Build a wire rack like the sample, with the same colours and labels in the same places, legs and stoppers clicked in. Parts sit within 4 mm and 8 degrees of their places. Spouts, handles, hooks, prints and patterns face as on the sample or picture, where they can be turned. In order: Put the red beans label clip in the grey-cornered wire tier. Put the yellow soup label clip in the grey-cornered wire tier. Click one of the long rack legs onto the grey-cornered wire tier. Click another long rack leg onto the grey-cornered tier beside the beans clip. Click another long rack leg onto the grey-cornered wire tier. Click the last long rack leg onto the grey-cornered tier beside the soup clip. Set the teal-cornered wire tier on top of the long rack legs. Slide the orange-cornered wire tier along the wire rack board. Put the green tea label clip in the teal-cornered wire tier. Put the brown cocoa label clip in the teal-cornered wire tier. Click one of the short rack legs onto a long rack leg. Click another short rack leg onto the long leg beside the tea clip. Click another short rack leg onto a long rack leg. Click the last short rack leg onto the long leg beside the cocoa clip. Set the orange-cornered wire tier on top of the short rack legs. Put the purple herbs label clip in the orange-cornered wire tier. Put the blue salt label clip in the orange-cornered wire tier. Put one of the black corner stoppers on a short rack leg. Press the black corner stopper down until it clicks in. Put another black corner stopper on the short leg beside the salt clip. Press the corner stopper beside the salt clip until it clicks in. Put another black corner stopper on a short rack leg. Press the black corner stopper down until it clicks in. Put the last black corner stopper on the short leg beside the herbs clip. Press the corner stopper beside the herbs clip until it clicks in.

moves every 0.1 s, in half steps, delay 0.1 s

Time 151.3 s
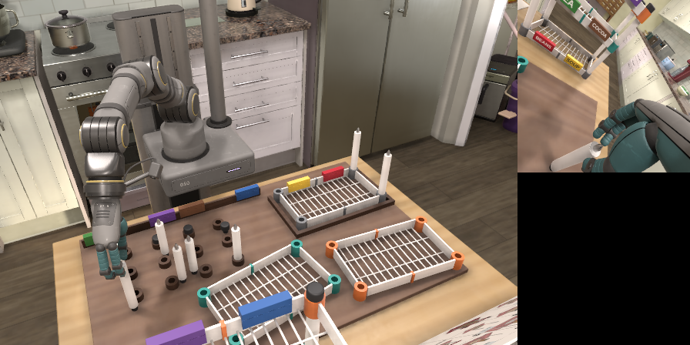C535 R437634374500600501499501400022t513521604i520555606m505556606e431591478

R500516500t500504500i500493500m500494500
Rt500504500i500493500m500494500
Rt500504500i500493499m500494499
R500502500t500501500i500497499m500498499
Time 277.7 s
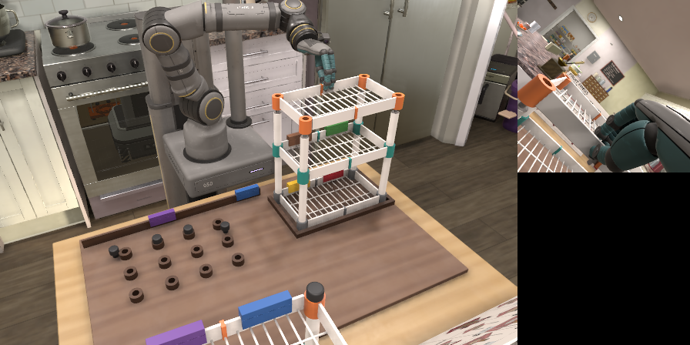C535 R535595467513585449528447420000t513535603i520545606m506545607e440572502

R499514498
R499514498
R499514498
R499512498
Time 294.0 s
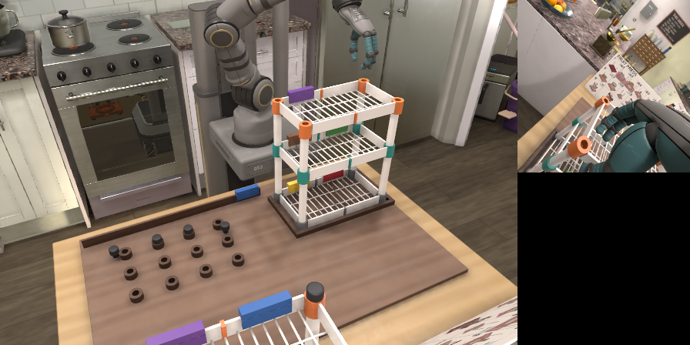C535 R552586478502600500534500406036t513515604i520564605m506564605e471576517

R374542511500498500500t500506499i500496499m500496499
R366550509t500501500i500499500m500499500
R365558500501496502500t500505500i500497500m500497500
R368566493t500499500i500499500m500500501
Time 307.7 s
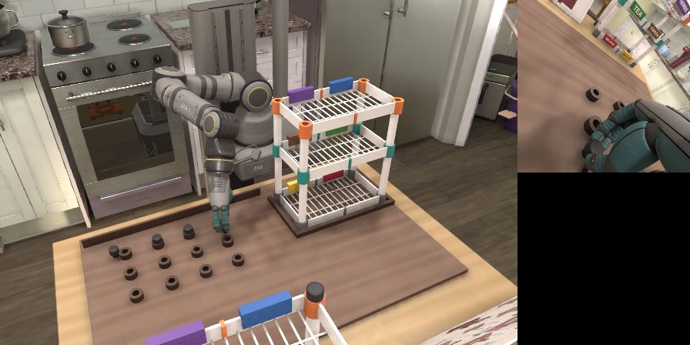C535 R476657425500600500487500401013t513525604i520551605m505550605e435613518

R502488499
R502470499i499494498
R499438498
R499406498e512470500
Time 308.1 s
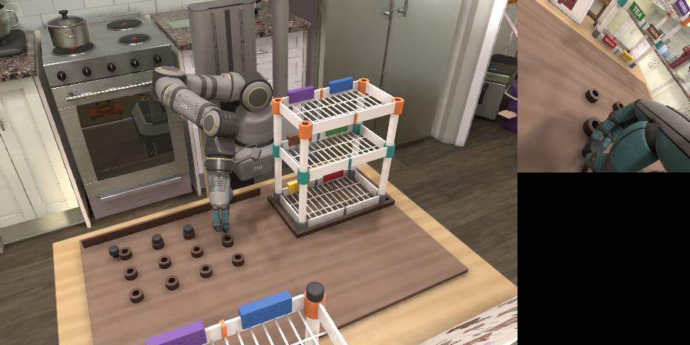C535 R476655425500600499487499401013t513526604i520552605m505551606e435612518

R498378497500498500500e517464497
R502362496502494499500e522460491
R512356497502488499500e528456485
R525356498500484500500e533456481
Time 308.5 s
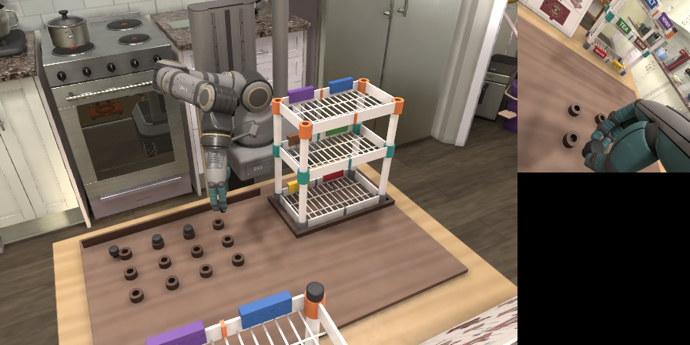C535 R476635424500600500488500401013t513525604i521551605m506551606e439605517

R543360504500478500500e539456475
R557366509500476500500e545456474
R572372513500472500500e550456471
R584382518500470500500e556456469
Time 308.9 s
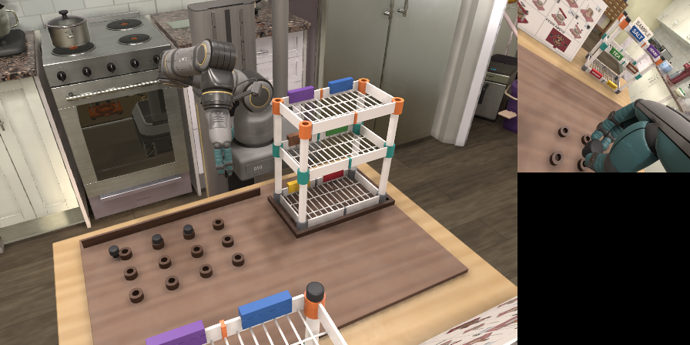C535 R481615425500600500498500400013t513525604i521551605m506551606e444600514

R596390520500468500500e561458469
R605400524500466500500e566460470
R611408527498464501500e571462470
R618416529498464501500e574466472
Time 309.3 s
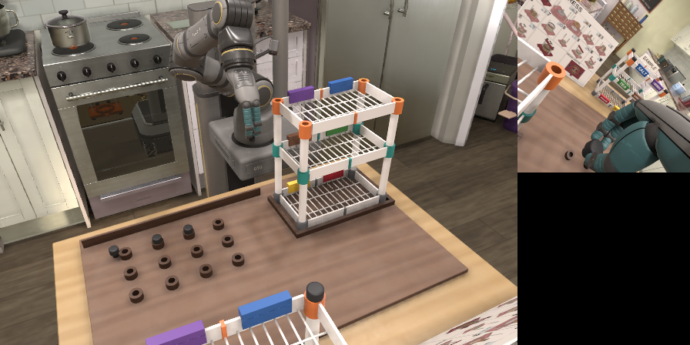C535 R495597428500600500515500401013t513525604i521551605m506551606e453593509

R624424531500464500500
R626432531500464500500
R632442533500466500500
R633452534500466500500
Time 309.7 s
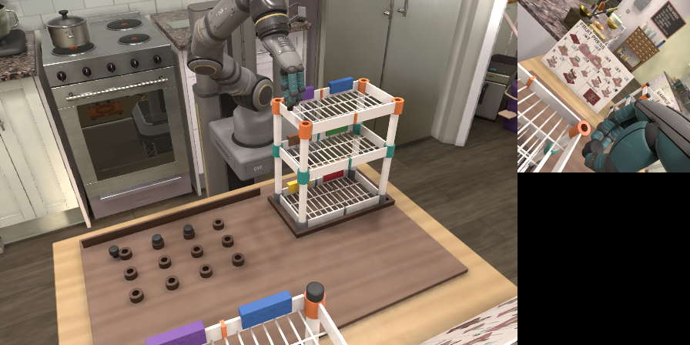C535 R517583434500600500537500407013t513525604i521551605m506551606e470586504

R637462534500468500500e594484481
R638472536500470500500e595490482
R642486533499474498500e593496486
R642500533499478498500e590498493
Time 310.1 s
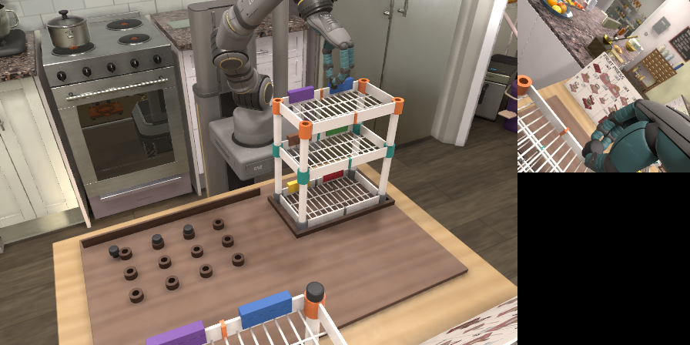C535 R539577440500600500553500415013t513526604i521551605m506551606e486583501

R636518532499482498500e576504492
R628536530500488500500e558510491
R606552525
R573558518
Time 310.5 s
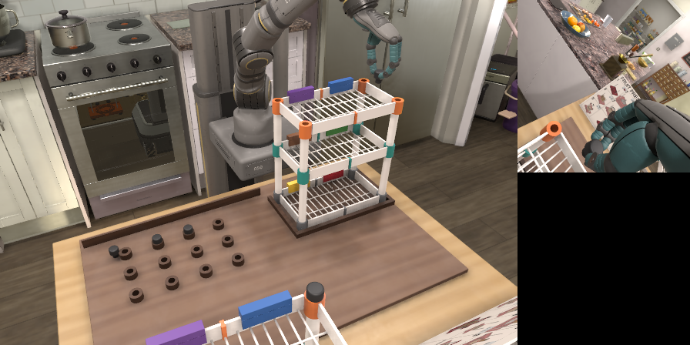C535 R559579445500600500561500421013t513526604i521551605m506551606e495584501

R539548509t500512496m500494497
R514530503t500513496i498493498m499493497
Rt500510497i499494498m499494497
hold
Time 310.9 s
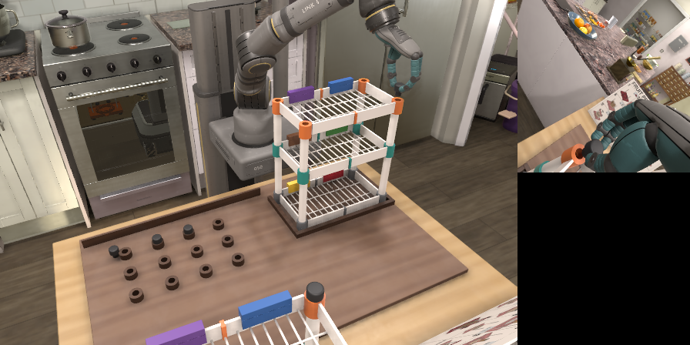C535 R568587447499600500561500421013t512526604i520551605m506551605e495586499

Rm500494498
Ri499495498
hold
hold
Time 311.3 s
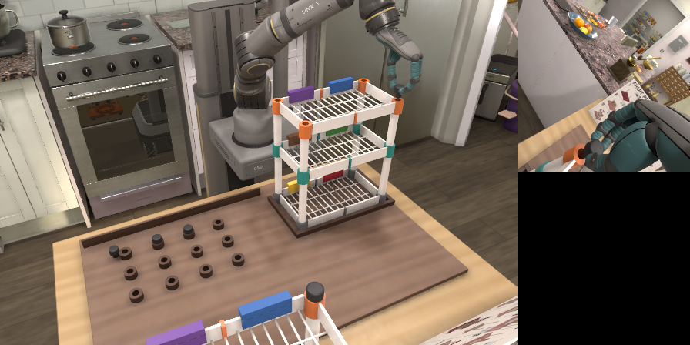C535 R568588447500600500562500421013t512525604i521551605m505550606e495586499

R500500500
R503502501
R503504501499500498500
R501506502
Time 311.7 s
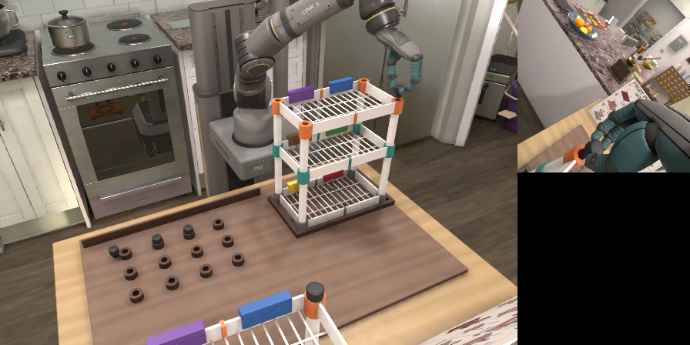C535 R569588447500600500562500421013t512525604i521551605m505550606e495586499

R500508500
R497510499
R499512498
R499512498
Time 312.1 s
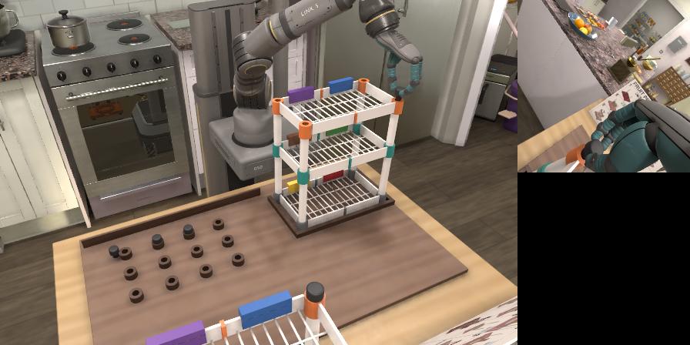C535 R569589448500600499562499421013t512525604i521551605m505550606e493586498

R499510498
hold
hold
hold
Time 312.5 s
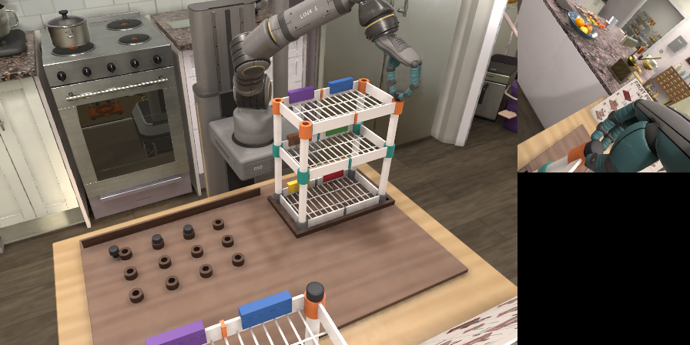C535 R569591447501600499562499421013t512525604i521551605m505550606e492587498

hold
R500502500t501514496i498493498m500493497
R500506500t502515496
R500510500
R499512498t502515495m499492496
R499512498
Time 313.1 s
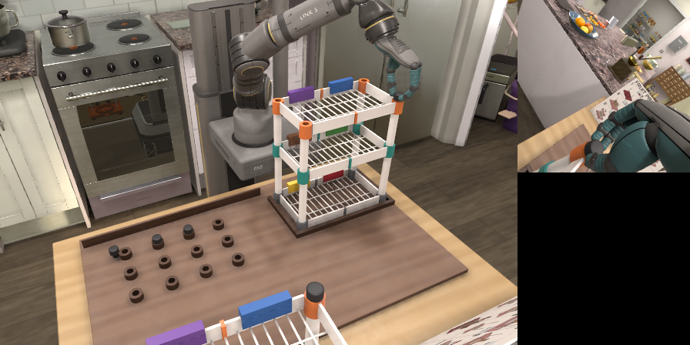C535 R569592448500600499562499421013t512525604i520551605m506550606e492587498

R499516498t502517494i499492497
R499518498t502518494i498491497m500491496
R499522498t502520493i498490497m500490496
R501526497t502521492i498489496m500489495
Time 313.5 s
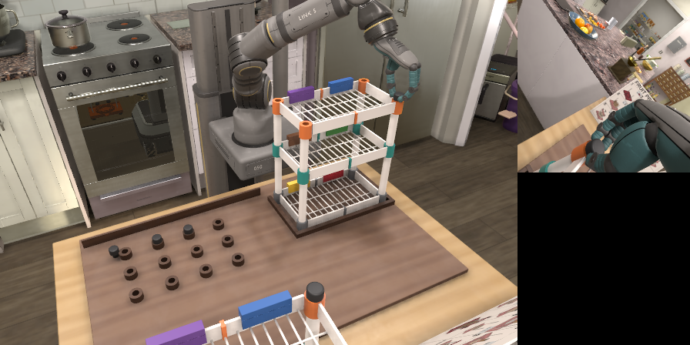C535 R569592448501600499562498421012t512526604i520551605m505550605e490587498

R501530497i498490496e489514490
R501502497500500500500
R502500496501500502500
R501500494
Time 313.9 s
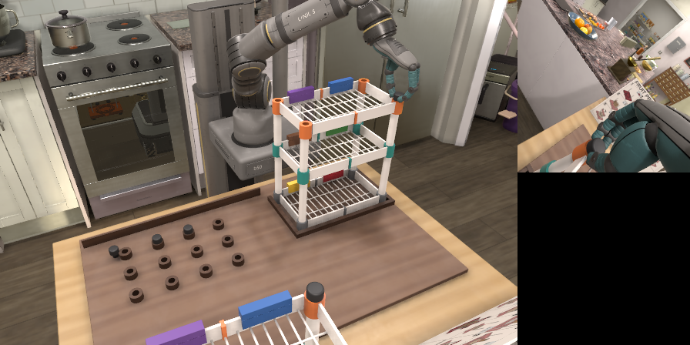C535 R569592448501600498561498421012t512527604i520552605m505551605e490587497

hold
hold
hold
R499500498
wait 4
Rt502512496i499494498m500493497
Rt500501500i500499500m500499500
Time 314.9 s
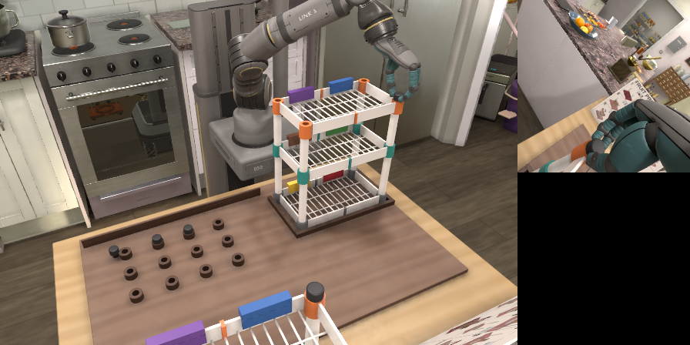C535 R569592448501600499562499421012t512527604i520552605m505551606e491587498

Rt500499500i500501500m500501500
Rt500499500i500502500m500502500
Rt500499500i500502500m500503500
Rt500498500i500503500m500503500
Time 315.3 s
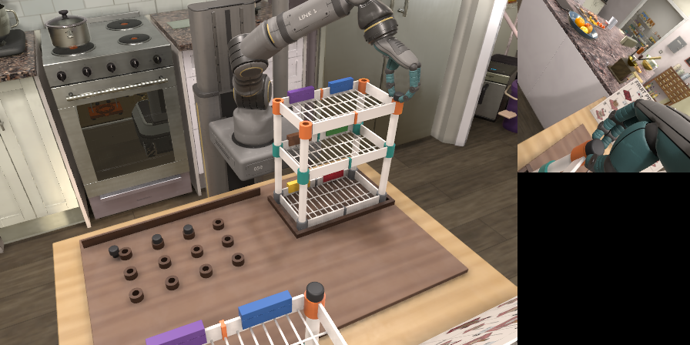C535 R569592448501600499561498421016t512524604i520554605m505553606e491587498

Rt500494500i500505500m500507500
hold
Rt501497500
Rm500501499
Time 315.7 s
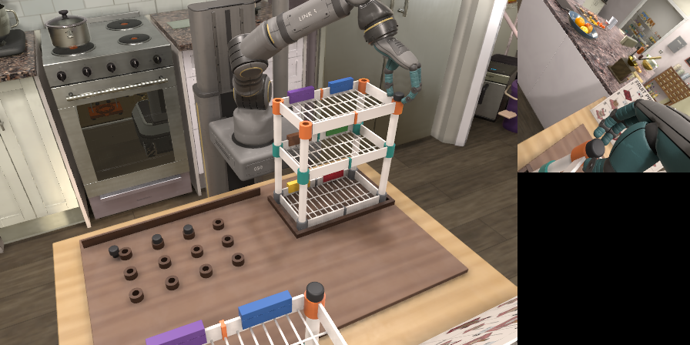C535 R569592448501600499561499421027t512519604i520559605m506560606e491587498

R499496498
R499488498503500501500
R499480498
R497474499504500502500
R496476500
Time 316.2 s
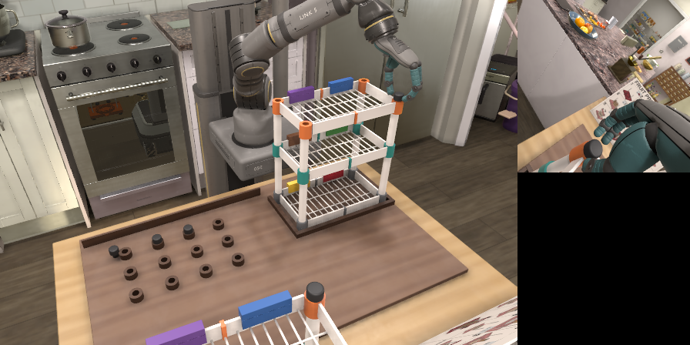C535 R569590447501600500561500421027t513519604i520559605m506559605e493587498

R496482500
hold
hold
hold
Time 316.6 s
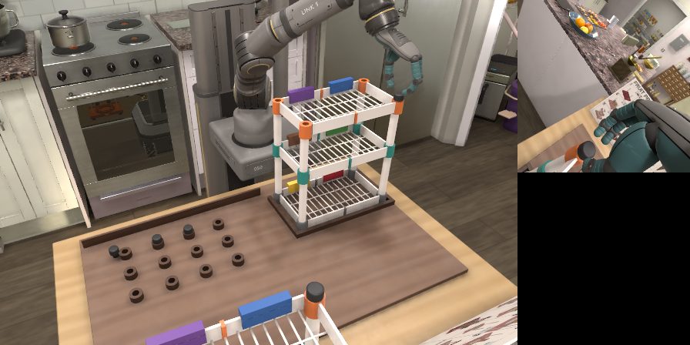C535 R568588448500600501561501421027t513519604i520559605m506559605e495586499

Rt500502500i500498500m500499500
R502500499t500504500i500496500m500496500
R503502501499498498500i500496500
Rt500504500i500496500m500496500
R500504500t500503500i500496500m500496500
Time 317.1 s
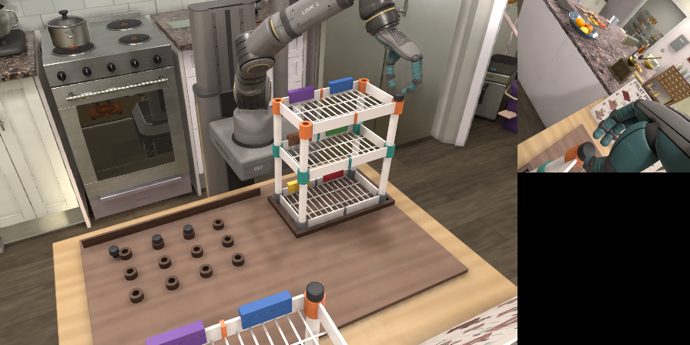C535 R569588448500600500562500421020t513523604i520555605m505556605e495586499

R499502498500500500500t500503500i500496500m500496500
R499504498t500503500i500495500m500496500
R499506498t500503500i500495500m500496500
R499510498t500503500i500496500m500496500
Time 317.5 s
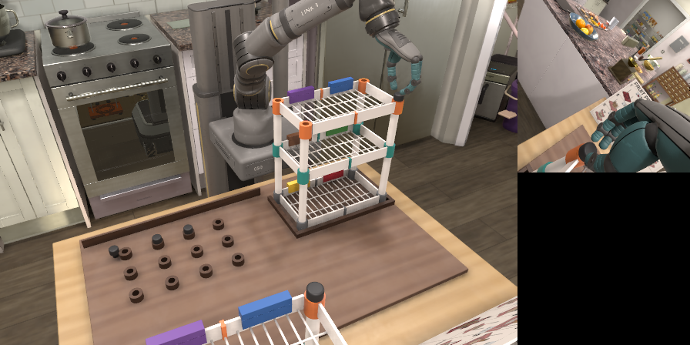C535 R569589448500600500562500422011t513527604i520549605m505551605e494586499

R497512499t500503500i500497500m500496500
R500514500t500503500
R500516500t500503500
R500520500i500498499
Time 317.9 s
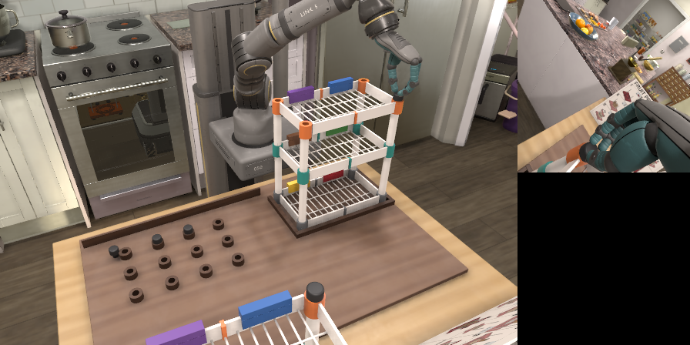C535 R569589448500600500562499422006t513529604i520547605m505548604e493586498

R500524500t500506498i499497499m500498500
R500530500t501510496i499495498m500496499
R500534500
R500538500t501509497
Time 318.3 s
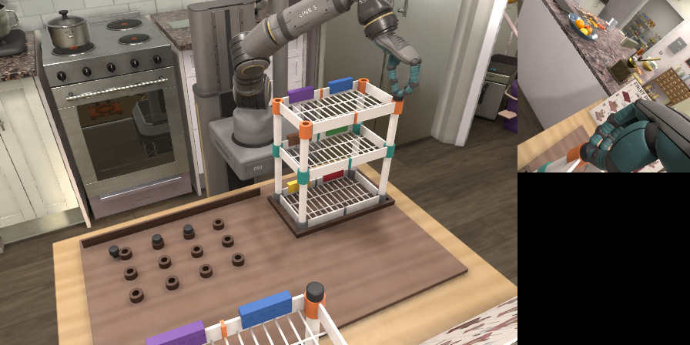C535 R569590448501600499562498422004t513530604i520546605m506549603e492586498

R500540500
R501500497501500502500
hold
R502502496500500500500
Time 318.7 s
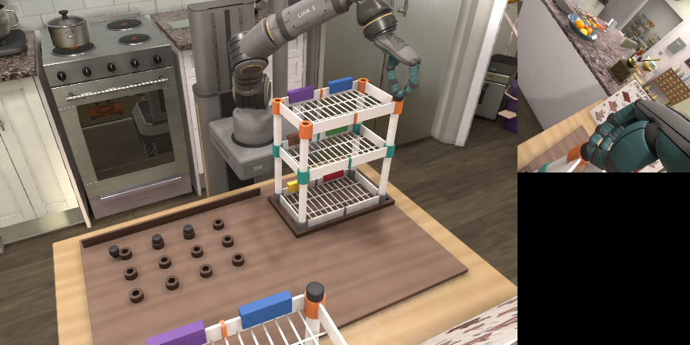C535 R569590448501600499562498422004t513530604i520546605m506548603e492586499

hold
hold
hold
R502504499t500507498i499497499m499498500
Rt500498500i500505501m500505501
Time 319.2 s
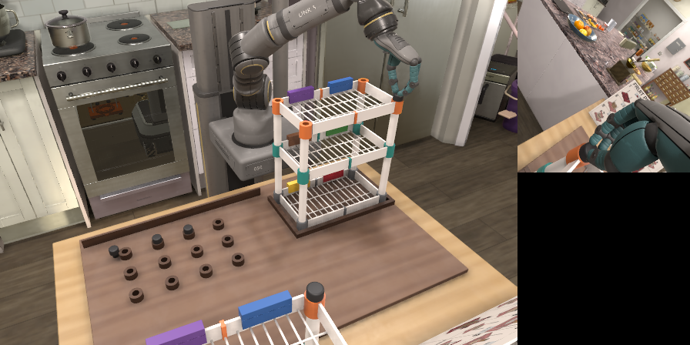C535 R569590448502600498562498422004t513530604i520546605m505547604e492586499

R502502499t500487501i500514501m500513502
R499498498t500483501i500519501m500518502
R499482498t500482501i500515500m500515501
R497464499i500509500
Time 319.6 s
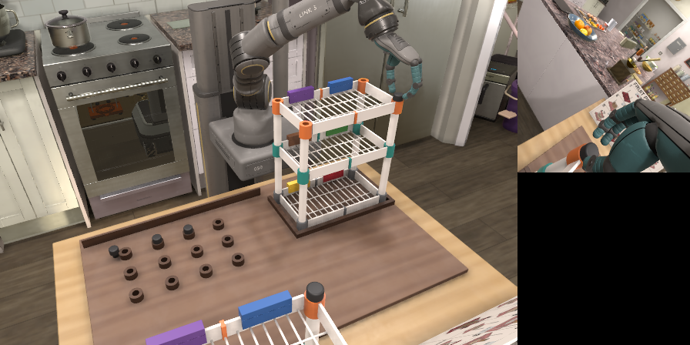C535 R569590447501600499562498422030t513518605i520560606m505561606e492586499

R483446496t500496500
R464440492i500502500
R428446484500502500500t500501500
R398458477500506500500e457492506
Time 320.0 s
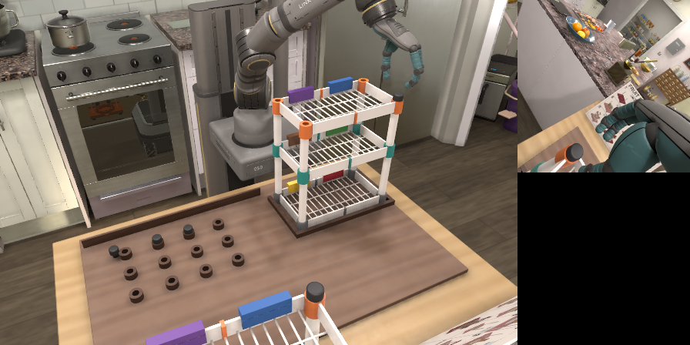C535 R566582447502600499562498422042t513512605i520566606m505567606e495584501

R374478473500512500500e425498505
R365494470500518500500e409502506
R362510469501524502500e403506512
R363520471501526502500e404510516
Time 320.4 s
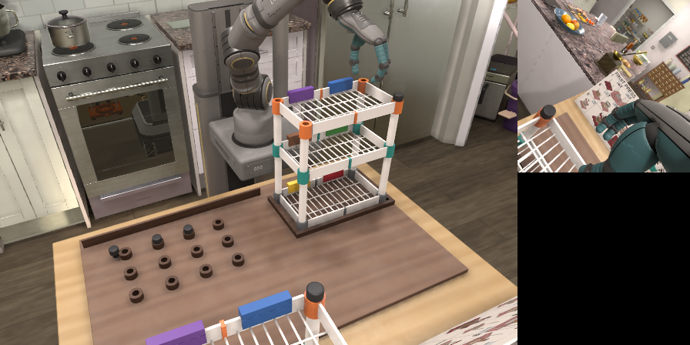C535 R547578442502600498557498418042t513512605i520566606m505567606e486584502

R363532471501530502500e404514520
R366540471501532502500e407518525
R369548472501536502500e412520529
R371554472501538502500e419524530
